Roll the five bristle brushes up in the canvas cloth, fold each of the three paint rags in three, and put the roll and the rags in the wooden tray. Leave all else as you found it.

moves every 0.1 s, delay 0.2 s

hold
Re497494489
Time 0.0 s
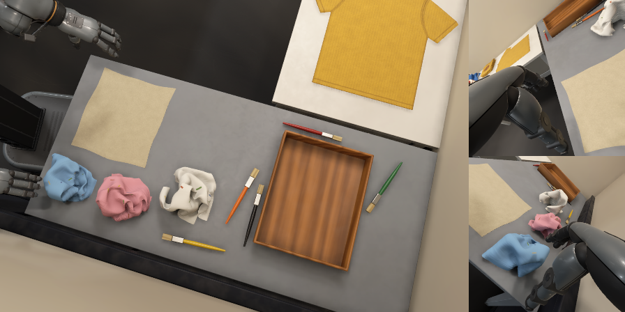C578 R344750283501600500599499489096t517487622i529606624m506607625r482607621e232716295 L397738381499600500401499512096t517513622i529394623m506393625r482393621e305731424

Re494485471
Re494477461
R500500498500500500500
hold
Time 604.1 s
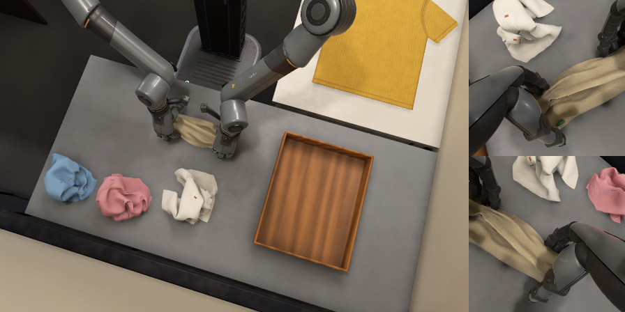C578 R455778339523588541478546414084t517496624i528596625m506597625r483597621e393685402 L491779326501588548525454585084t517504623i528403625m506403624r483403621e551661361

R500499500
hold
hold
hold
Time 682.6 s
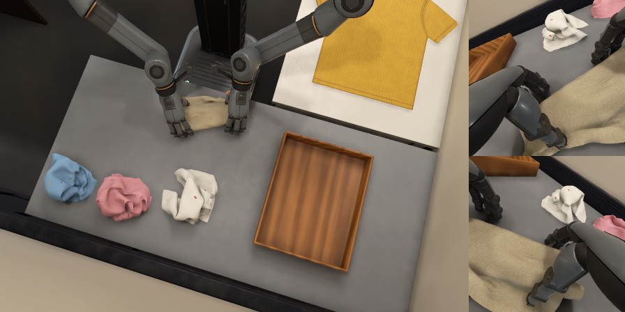C578 R462785342522597501508499400092t517492623i528600625m506601625r483601621e386696415 L496785345477597497491501600086t518505623i528403625m506402625r483402621e574685390

hold
Lt497497501
hold
hold
Lt497497500
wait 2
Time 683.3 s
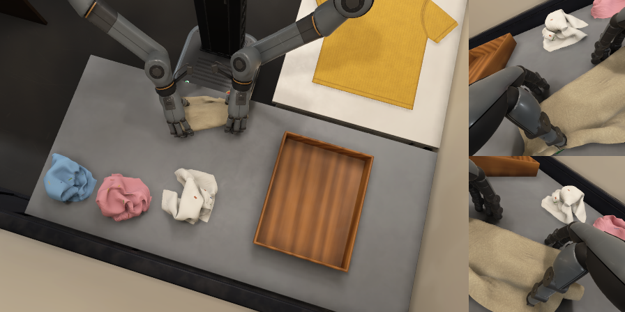C578 R462785342522597501508499400092t517492623i528600625m506601625r483601621e386696415 L496785345477597498491500600085t517504624i528403625m506402625r483403621e574685390

Lt497497500
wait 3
Lt497498500
hold
hold
L502501500t497500501i500498500m500498500r500498500e499499498
L502498500t497506499i501493499m500493500r499493500
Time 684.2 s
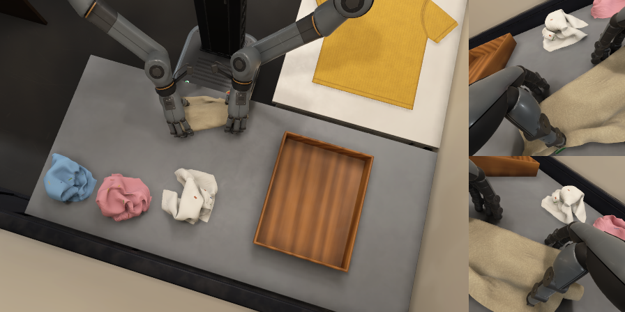C578 R462785342522597501508499400092t517492623i528600625m506601625r483601621e386696415 L496785345477597498491500600085t517504623i528403625m506402625r483403621e574685390

L501495500t497508498i501494499m500493500r499493500
L500493501t499507498
L500494503501500500500i500499500r500498500
L499497504503499500500t502501500i500499500
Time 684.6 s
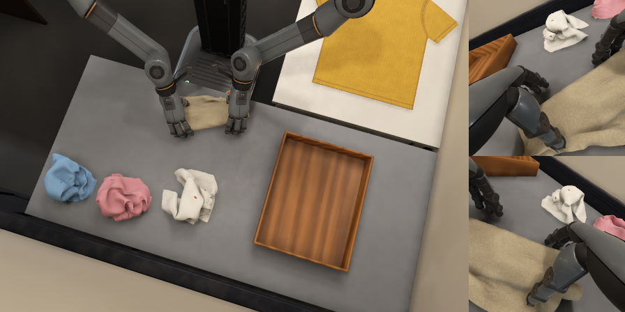C578 R462785342522597501508499400092t517492623i528600625m506601625r483601621e386696415 L496785345477597497491501600092t515507624i529398624m506398625r482398621e575684389

L499499505504498500500
L499500506504498501500t502499501
L499501506505498501500
L498501506505498500500t501500500
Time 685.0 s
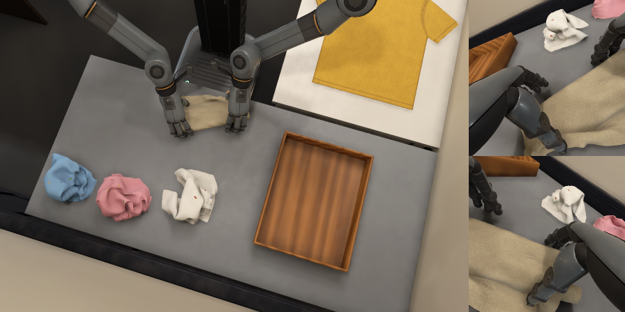C578 R462785342522597501508499400092t517492623i528600625m506601625r483601621e386696415 L496783347477597500489497599096t515512622i529395624m506395625r482395621e575683389

L498501506504499500500
L499502506503499500500
L500504504498499500500
L499507503493499499500
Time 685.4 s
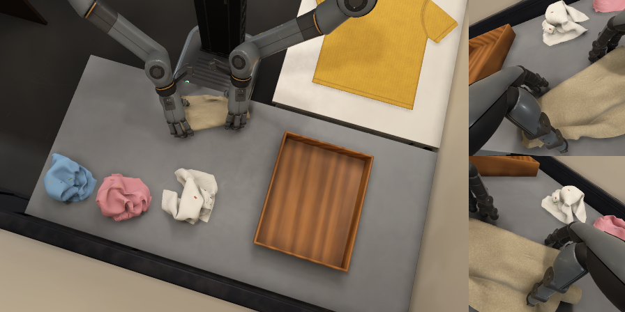C578 R462785342522597501508499400092t517492623i528600625m506601625r483601621e386696415 L496783349477597506487491599096t517511622i529395624m506395625r482395621e575682389

L500508502491500499500
L500507501491500499500
L500504500
hold
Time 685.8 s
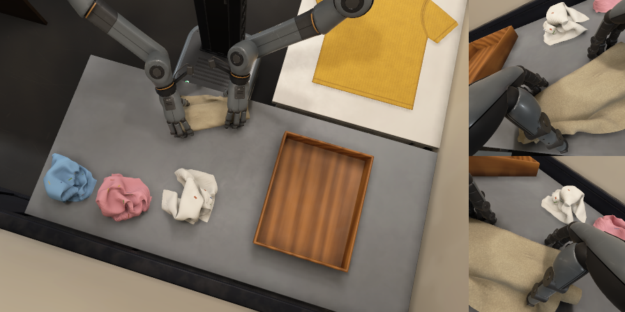C578 R462785342522597501508499400092t517492623i528600625m506601625r483601621e386696415 L495785351477597501486496599096t517511622i529395624m506395625r482395621e574686391

L500501500500500500500
hold
hold
hold
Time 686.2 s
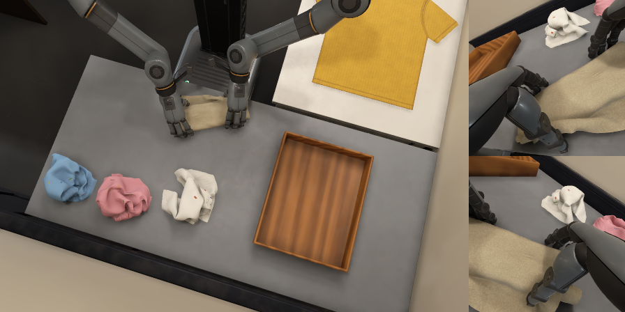C578 R462785342522597501508499400092t517492623i528600625m506601625r483601621e386696415 L496787351479597494486503599096t517511622i529395624m506395625r482395621e574688392

hold
Lr500501500
hold
hold
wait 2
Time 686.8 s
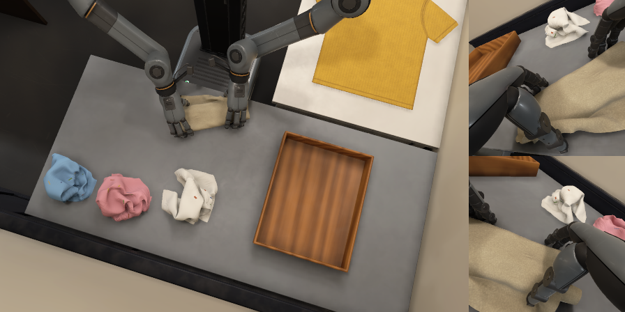C578 R462785342522597501508499400092t517492623i528600625m506601625r483601621e386696415 L496787351479597494486503599096t517511622i529395624m506395625r482395621e574688392

hold
hold
hold
hold
Lm500499499
hold
hold
hold
Lm500501501
hold
Lr500502501
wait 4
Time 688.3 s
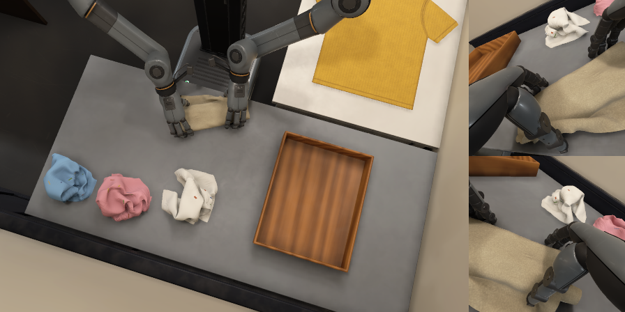C578 R462785342522597501508499400092t517492623i528600625m506601625r483601621e386696415 L496787351479597494486503599096t517511622i529395624m506395625r482395621e574688392

hold
hold
hold
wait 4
Lr500502500
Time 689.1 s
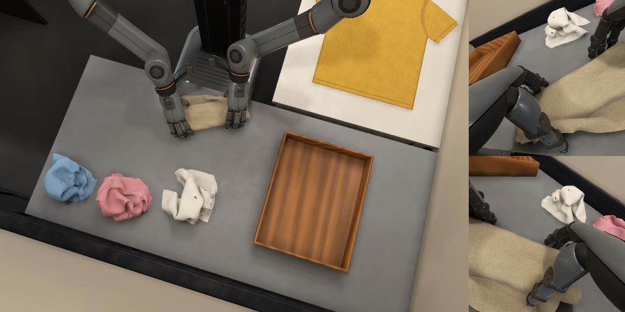C578 R462785342522597501508499400092t517492623i528600625m506601625r483601621e386696415 L496787351479597494486503599096t517511622i529395624m506395625r482395621e574688392

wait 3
Rt500505500i500496500m500496500r500495500 L500500499t500491501i500504501m500504500r500505500
R500500499t500511500i499490500m500491500r501489500 L500500498t500485501i499510501m500509500r501510500
Rt500512500i499489500m500489500r501488500 L500500497t500485501i499513501m500512500r501513500e499498496
R500500499t500511500i499490500m500489500r501488500 L500501497t500488500i499510500m500512500r501513500
R500500498t500513500i499489500m500488500r500501500 L500501498t500501500i500504500m500512500r501513500
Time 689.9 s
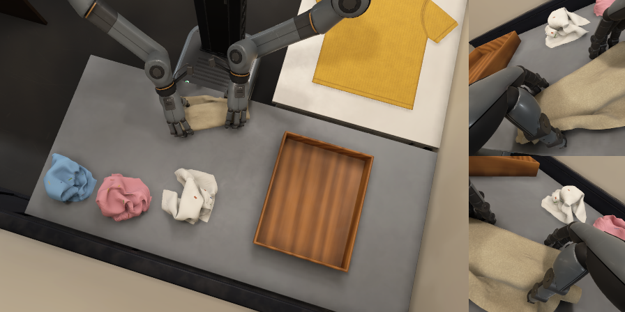C578 R462785342522597501508499400082t517497624i528595625m506597625r483596621e386696415 L496787350479597494486503599087t517503624i528401625m506399625r483399621e574688392

Rt500501501i499489500m500501500r500502500 L500501499i500498500m500512500r501513501
R500500499t501498500i499490499 L500501498m500512500r501513501
R500501499i499489499 L500502498m500512500r501512500
R500501498t501505500i500500499m500497499r500499500 L500502498m500512500r501512500
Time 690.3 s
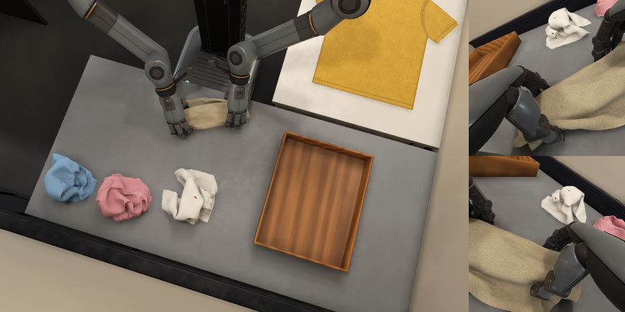C578 R462784341522597501509499400065t516503624i527582625m506587625r483592621e386696414 L496786349479597494486503599075t517500623i528406625m506411625r484413621e573687391

Rt501509501i500501500 L500502499i500499500m500513500r501510500
L500502498t500493501i500502500m500501499r499493500
R500500499i500498500m500498500r500499500 L500502498t500490501i500504500m500501498r499490500
R500501498 L500502498
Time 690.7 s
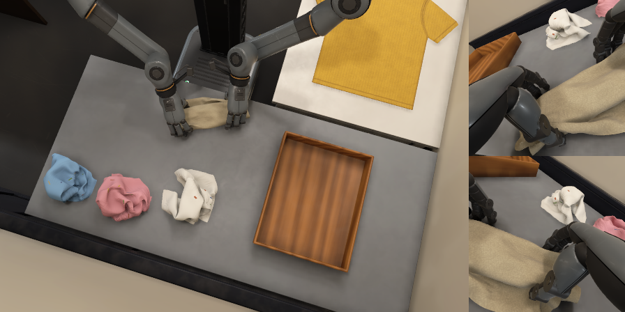C578 R462784341523597501508499400068t516500623i527581624m506588624r483592621e386696414 L496786348479597494486503599076t517504623i528403625m506420626r485427621e573687391

R500501497r500499500 L501502496m500503499
Rr500499500 L501502495t500493501r500498500
R500501498 L501502495
Rr500499500 L501502496
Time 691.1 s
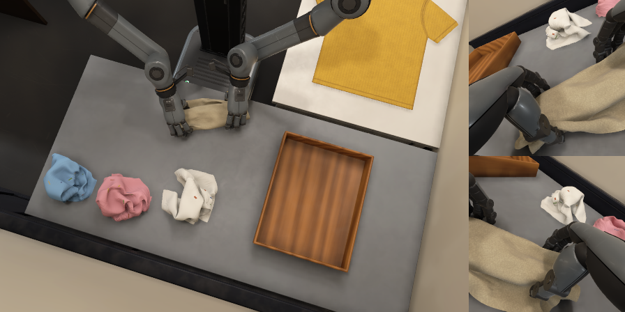C578 R462784341522597501508499400066t516502624i527581624m506588624r483591621e386695414 L496786347479597494486503599072t517500623i528407625m506416625r484419621e573687390

R501501498 L501502496
R501501498r500499500 L501502495
L501502495
R500501499
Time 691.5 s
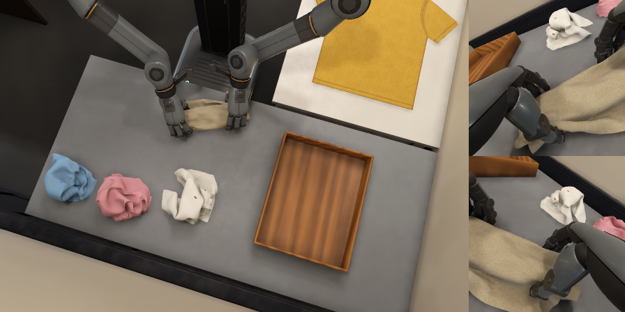C578 R462784340522597501508499400066t517502624i527582624m506588624r484590621e387695414 L496786346478597494486503599072t517500624i528407625m506416625r484420620e573687390

Rr500499500
hold
hold
Rr500499500
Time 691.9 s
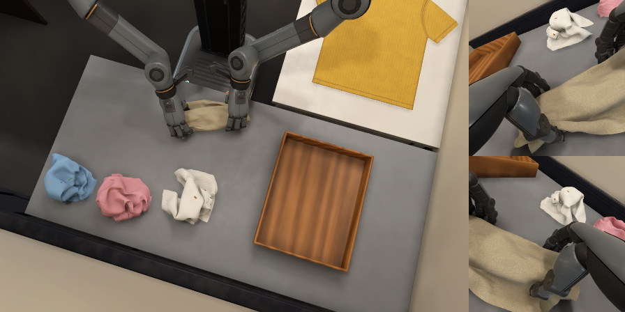C578 R462784340523597501508499400065t517503624i527582624m506588624r484590621e387695414 L496786345478597494486503599071t517499624i528407625m506416625r484419620e573687390

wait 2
Rt500506500i500497500m500498500r500498500 L500501498t500493501i500501501m500505500
R500500499 L500500498
R500498499t500506500 L500499498t500492500
R500497499t500507500i500496500m500497500 L500498498i500501500
R500496499 L499496497
R499496498t500507500i500497500m500496500 L499495496
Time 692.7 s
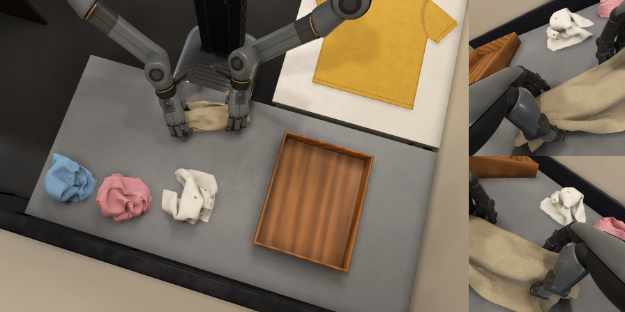C578 R462784340522597501509499400063t517504624i527580624m506588624r484589621e387695413 L496786345478597494486503599068t517497624i528408626m506416625r484417621e573687390

R499495498i500497500m500495500r500498500 L498494496t500495500i500501499m500506499r500501500
R500494498t500506500i500497500m500495500 L498494495i500502499r500502500
R500493498t500505500i500496500m500496500 L498493494t500495500i500503499m500505499r500503500
R500494498t501505500i500496500m500496500r500499500 L498493495t500495500i500503500m500505500r500504500
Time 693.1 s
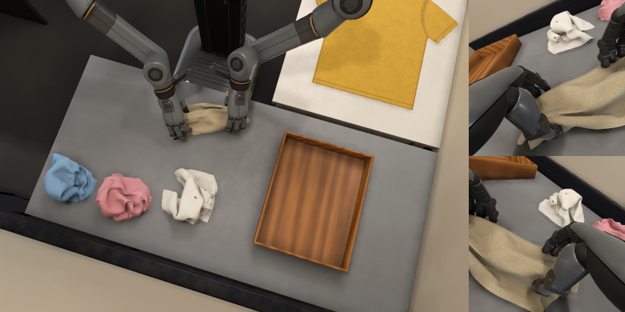C578 R462782339522597501508499400053t517510624i526576625m506584624r484587621e386694413 L496784343478597494486503599061t517492624i528409625m506421625r484418621e574686389

R500494498t500505500i500496500m500496500r500499500 L499494495t500495500i500504500m500505500r500504500
R500494498t500505500i500496500m500496500 L499494495t500495500i500504500m500505500r500505500e499495495
R499495498t500504500i500496500m500496500r500499500 L499495495t500495500i500504500m500504500r500504500
R499497499t500504499i500496499m500496499r500499500 L499497497t500495500i500504500m500504500r500504500
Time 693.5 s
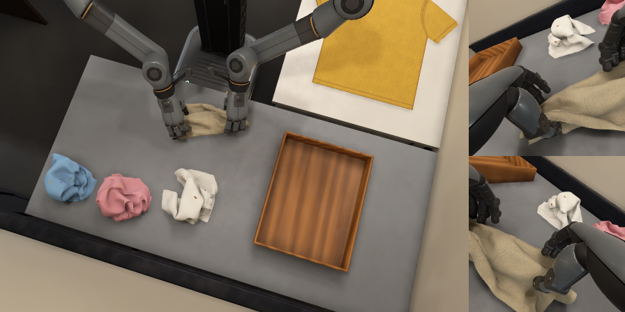C578 R462779338522597501508499400042t517516624i526571624m506579624r484586621e385692412 L495781341478597494486503599051t517487624i527413625m506426624r485422621e574684388

Rt500503500i500501500m500496500r500495500 Lt500495500i500504500m500504500r500504500
Rt500503500m500496500r501490500 Lt500495500i500504500m500504500r500505500
Rt500503501m500496501r501488500 Lt500495499i500504500m500504500r500505500
Rt500501500i500499500m500501500r501489500 Lt500496499i500504500m500505500r500504500
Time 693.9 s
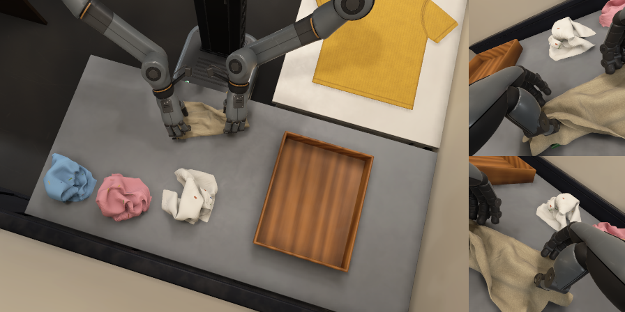C578 R462778338522597501508499400034t517521623i526569624m506574624r484583621e384691412 L495780340478597494486503599040t517482624i527418625m506432624r485427621e573683387

R500500500t500505499i500496500m500499500 L500500500i500504500r500504500
Rt500501500i500500501m500498500r500499500 Lm500503500r500504500
Rt500503500i500501500m500498500r500499500 Lt500499500i500502500m500503500
Rt500499500i500502500m500498500 Li500502500r500503500
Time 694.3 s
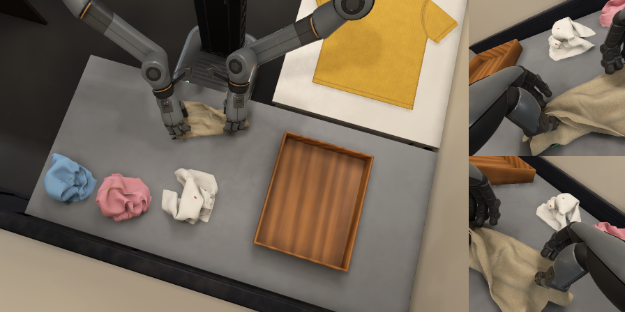C578 R462778338522597501508499400029t517524623i525568624m506572624r485570621e384691412 L495780340478597494486503599031t517477623i526423625m506437624r486433621e573683387

Rr500499500 Lt500499500m500502500
Ri500501500 Lt500498500i500502500m500502500r500502500
R500499501t500493500i501506500m500506500r499506500 Lr500502500
R500496503t500490500i501510500m500510500r499510500 Lt500498500i500502500m500502500
R501493506t500491500m500509500 Lr500502500
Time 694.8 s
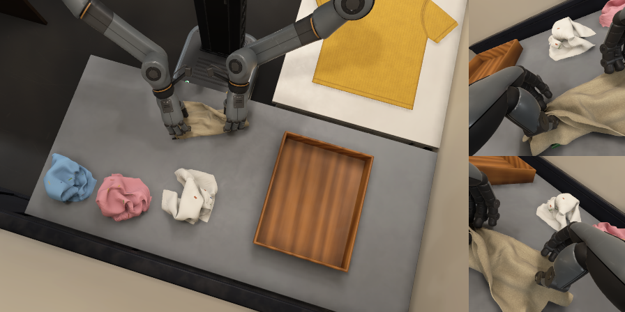C578 R462778338522597501508499400030t517524623i526570625m506570624r485570621e384691412 L495780340478597494486503599026t517476623i526426625m506440624r486437621e573683387

R502491508499501500500
R502493513498503501500 Lm500501500r500502500
R502496518496505502500 Lm500501500
R503498522494507502500
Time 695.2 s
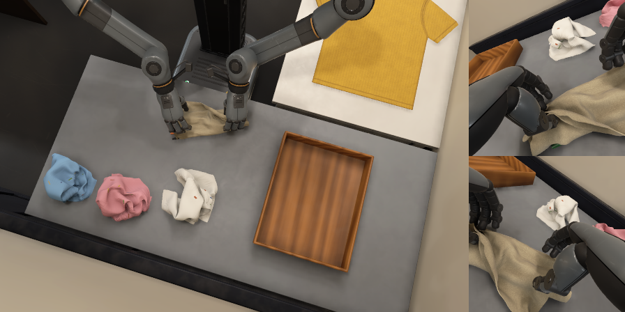C578 R462775340522598499507498400049t517514623i527579625m506580625r484580621e382691413 L495780340478597494486503599023t517474623i526427625m506441624r486439621e573683387

R503500524492509502500e500517519 Lm500501500
R504501525492510502500
R505502524492509502500
R504505520493507502500 Lr500501500
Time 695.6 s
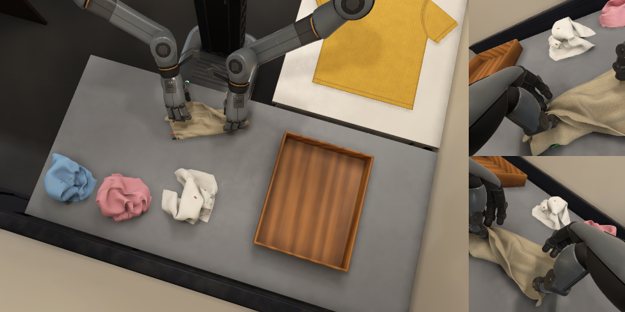C578 R463774350518597487495488401049t517514623i527580625m506580625r484580621e381697420 L495780340478597494486503599023t517474623i526427625m506442625r486440621e573683387

R503508514496505502500 Li500501500
R502511509498503501500
R501513504
R500513502e504502499
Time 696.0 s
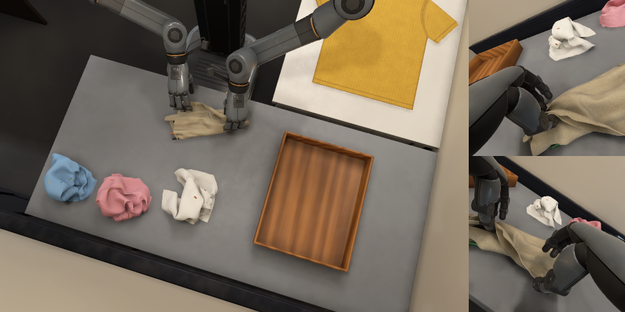C578 R464776357514596477486479403049t517514623i527580625m506580625r484580621e383703427 L495780340478597494486503599022t517474623i526428625m506443625r486441621e573683387

R500512501
R500510501
R499509501 Lm500501500
R500507500
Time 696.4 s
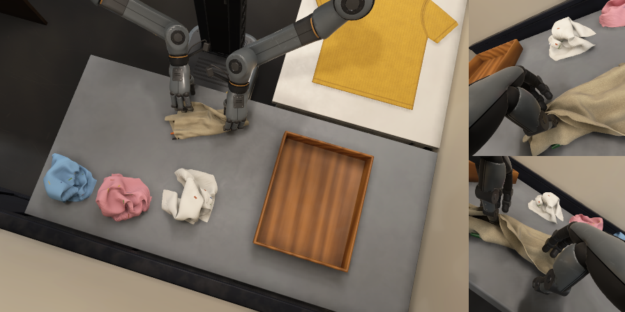C578 R464782358514596477485479403049t517514623i527580625m506580625r484580621e385705427 L495780340478597494486503599022t517474623i526428625m506443625r486441621e573683387

R500505500
R500502500
R500502500
hold
hold
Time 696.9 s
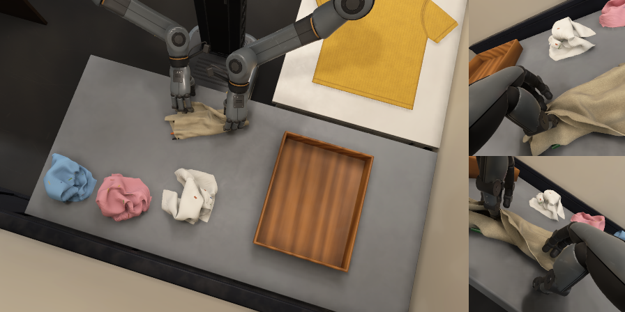C578 R464784358514596477486479403049t517514623i527580625m506580625r484580621e387706428 L495780340478597494486503599022t517474623i526428625m506443625r486441621e573683387

R499502499t500504500i500497500m500497500r500497500
R499501498t500505500i500495500m500495500r500495500
R499501497m500495500
R499501497t500504500i500495500m500495500r500495500
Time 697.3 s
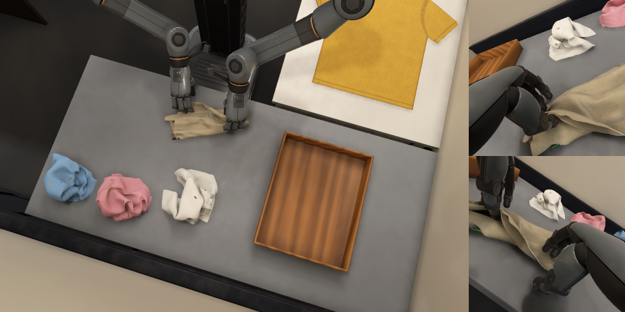C578 R464784358514596477486479403049t517514623i526579625m506579625r485579621e387706428 L495780340478597494486503599022t517474623i526428625m506443625r486441621e573683387

R499500497t500504500i500495500m500495500r500495500
R499500497i500495500m500495500
R500500497t500503500i500495500m500495500r500496500
R500499498t500503500i500495500m500495500r500496500
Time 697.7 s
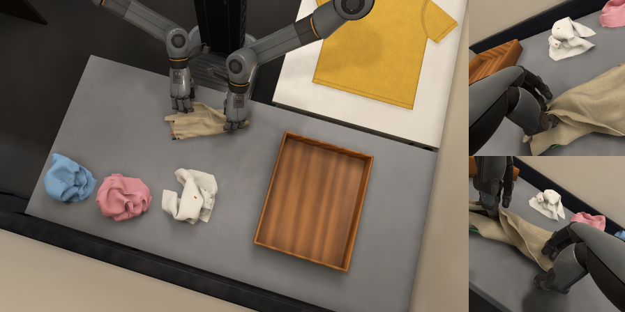C578 R464784357514596477485479403037t517520623i526573625m506573625r485573621e387706428 L495780340478597494486503599022t517474623i526428625m506443625r486441621e573683387

R500499498t500503500i500495500m500495500r500496500
R500499498t500504500i500495500m500495500r500496500
R500500498t500504500i500495500m500495500r500496500
R499500498t500504500i500495500m500495500r500496500
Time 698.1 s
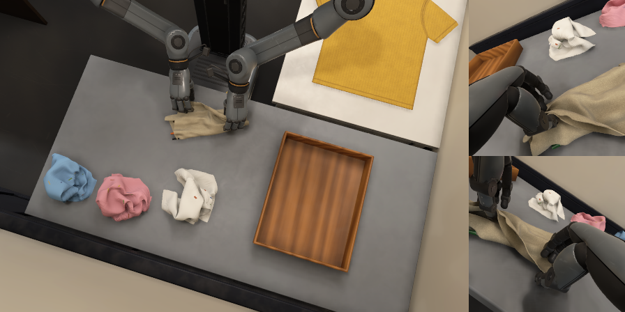C578 R464784356514596477485479403027t517523623i525566625m506566625r486568621e387706427 L495780340478597494486503599022t517474623i526428625m506443625r486441621e573683387

R499499497t500504500i499495500m500495500r500496500
Rt500504500i499495500m500495500r500496500
R500500498t500504500i499494500m500495500r500496500
R500500498t500504500i499494500m500495500r500496500
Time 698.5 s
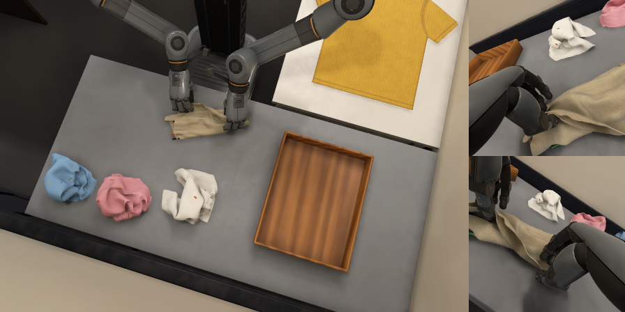C578 R464784355514596477485479403016t517528623i525560625m506560625r486563621e387706427 L495780340478597494486503599022t517474623i526428625m506443625r486441621e573683387

R499499497t500504500i499494500m500495500r500496500
Rt500504500i499494499m500495500r500496500
R499500499t500504500i499494499m500494500r500496500
Rt500504500m500495500r500495500
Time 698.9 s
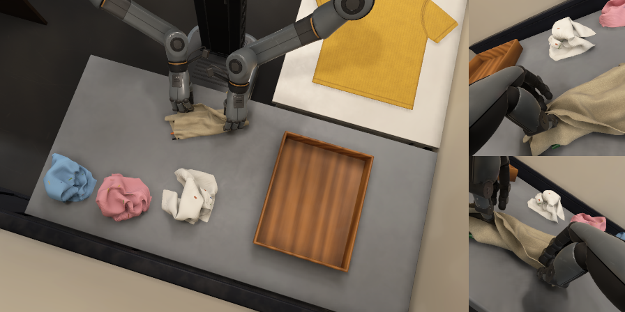C578 R464784354514596477486479403005t517532623i524554625m506554625r486558621e387706427 L495780340478597494486503599022t517474623i526428625m506443625r486441621e573683387

Rt500505500r500495500
Rt500506500r500495500
Rt500507499r500495500
Ri500496499m500497499
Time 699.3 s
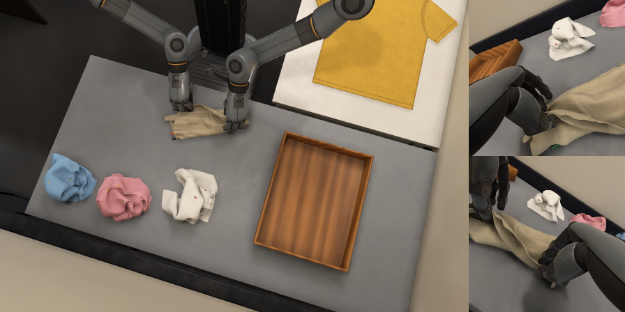C578 R464784353514596477486479403000t517535624i524550625m506548625r487553621e387706426 L495780340478597494486503599022t517474623i526428625m506443625r486441621e573683387

Rt502516494i499490496m500494497
Rt503526489i499485493m500492495
Rt504529488i499483493m500491495
Rt504528488
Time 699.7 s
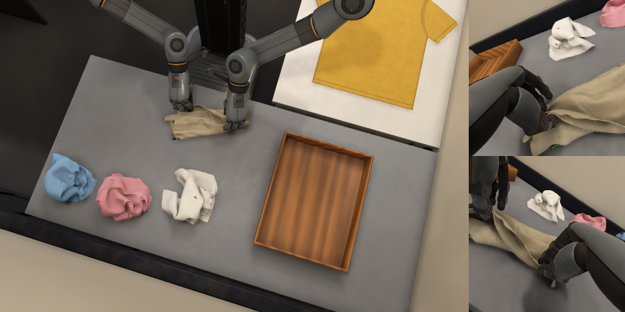C578 R464784353514596477485479403000t517536624i524550625m506548625r487548621e387706426 L495780340478597494486503599022t517474623i526428625m506443625r486441621e573683387

hold
R500498499501500500500t504527488
R500496499502499500500
R499494499502499500500
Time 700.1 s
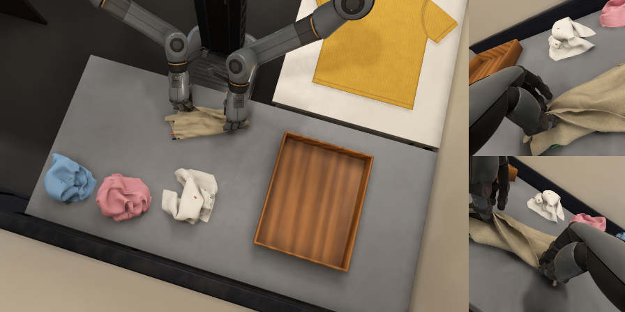C578 R464784353514596477486479403000t516539624i524548624m506547625r487548621e387706426 L495780340478597494486503599022t517474623i526428625m506443625r486441621e573683387

R499492498503498499500e494492494
R499491497504498499500e493490492
R499489496505498499500
R498489495506497500500
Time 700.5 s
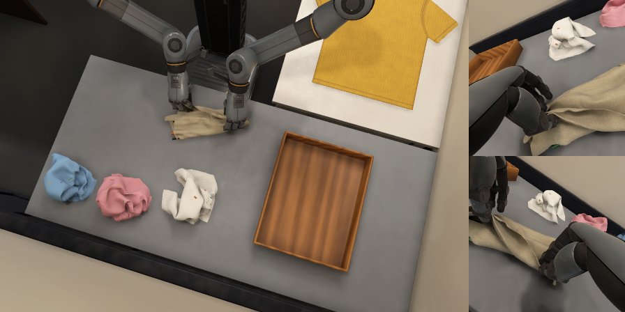C578 R463782353515597480487482403000t516539624i524548624m506547625r487548621e386704425 L495780340478597494486503599022t517474623i526428625m506443625r486441621e573683387

R498488493506497500500
R499489493507497499500
R498490493507497499500
R498491494505497500500
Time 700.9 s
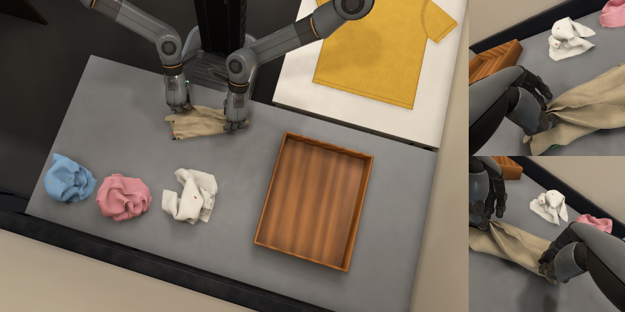C578 R463777351516598490491491401000t516539624i524548624m506547625r487548621e383699421 L495780340478597494486503599022t517474623i526428625m506443625r486441621e573683387

R499493496504498500500
R500496498
R500498499
hold
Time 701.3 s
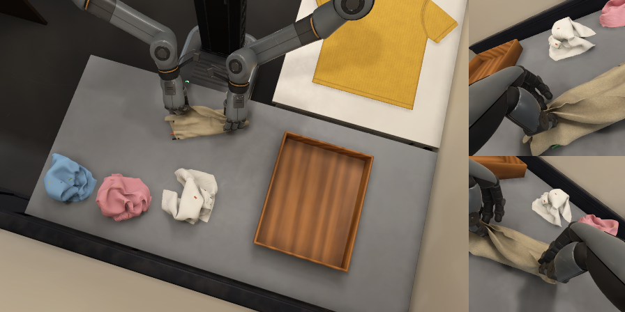C578 R462773349517599499495499400000t516539623i524549624m506548625r487548621e381695417 L495780340478597494486503599022t517474623i526428625m506443625r486441621e573683387

hold
R499499499501499500500 L500498500
R498497498 L500496501t500502501i500499500m500496501r500497501
R498495496501499500500 L500494501t500507501i500495500m500486501r499489501
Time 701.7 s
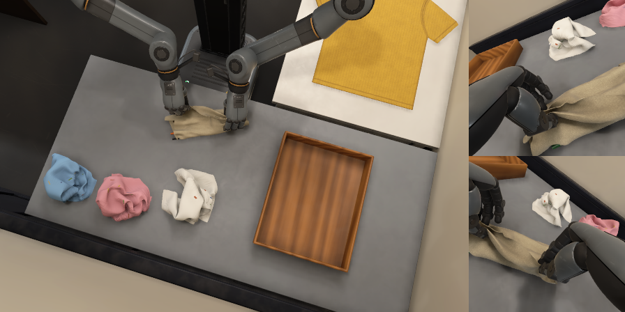C578 R462773349517599499495500400000t516539623i524549624m506548625r487548621e381694417 L495780340478597494486503599022t517474623i526428625m506443625r486441621e573683387

R498494494502498500500 L500492501t500511501i501492500m500483500r498481500
R497492493502498500500 L501490500t500510500m500482499
R497491493502498500500 L501489499501501500500m500488499r499489499
R497491493502498499500 L501489498502503500500
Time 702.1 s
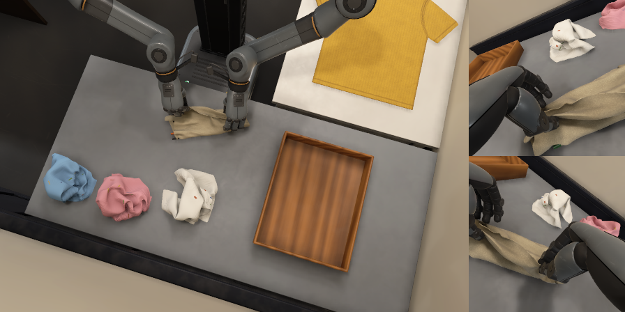C578 R461771347517599502498502400000t516539623i524549624m506548625r487548621e380692416 L495777340478597494486503599036t517480624i526424625m506432625r485430622e574682387

R498490491502498500500e497488491 L502489497503503499500
R498490491502498500500e499488490 L502489496503503499500
R497491491e499490493 L502489496503504500500
R497493493501499500500m500492495 L502491497502503500500
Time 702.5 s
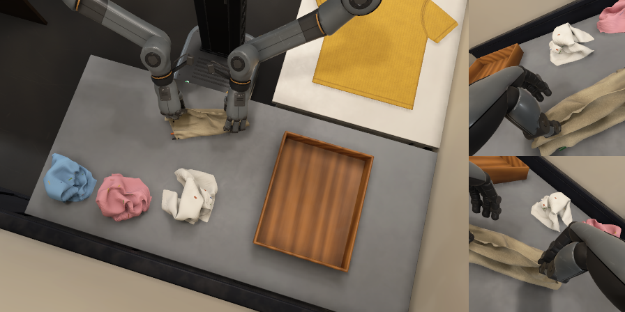C578 R460767344517598505501505400000t516539623i524549624m506548625r487548621e379688412 L496772339479598497489500599050t517486624i527420625m506420624r484420621e576677386

R498495496 L501494499501502500500
R499497498 L500497499501501500500
hold
hold
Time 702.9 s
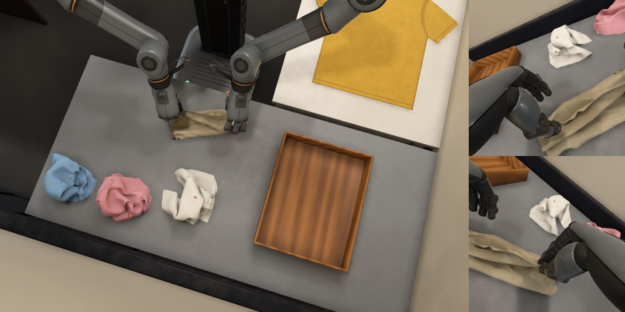C578 R459764341517598507503507400000t516540623i524549624m506548625r487548621e379685410 L496769338479598501493497600050t517486624i527420625m506420624r484420621e578673386

hold
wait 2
L500500501
hold
hold
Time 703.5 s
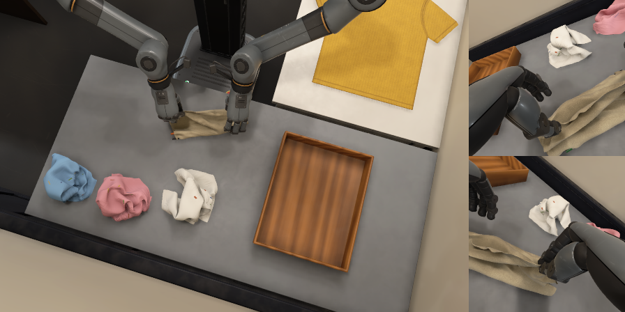C578 R459764340517598507503507400000t516540623i524549624m506548625r487548621e379684410 L496769338479598502493497600050t517486624i527420625m506420624r484420621e578673385

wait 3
L499502501t500496500i500502500m500502500r500502500
L498504502499501499500t500494500i500505500m500505500r500505500
L497507504499502498500t500494500
L496509505499502498500i500505500m500505500r500505500
L495511505t500498500i500501500m500501500
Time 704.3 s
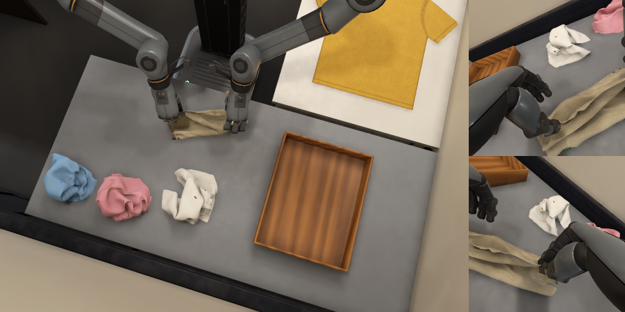C578 R459764340517598507503507400000t516540623i524549624m506548625r487548621e379684410 L496770339480598501494497600043t517482624i526423625m506423624r485423621e577674385

L496511505499501499500t500494499i500503500m500501500
L497510504499501499500t500499500i500501500
L499509503499501499500t500496500i500503500m500502500e496505498
L499509502t500502500i500499500m500501500
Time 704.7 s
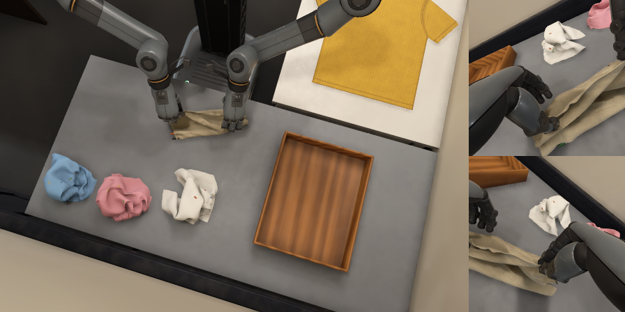C578 R459764340517598507503507400000t516540623i524549624m506548625r487548621e379684410 L494775341482598501496499600035t517477623i526427625m506426624r485426621e575678385

L500508501t500502500i500499500
L500506501i500499500
L500504501
hold
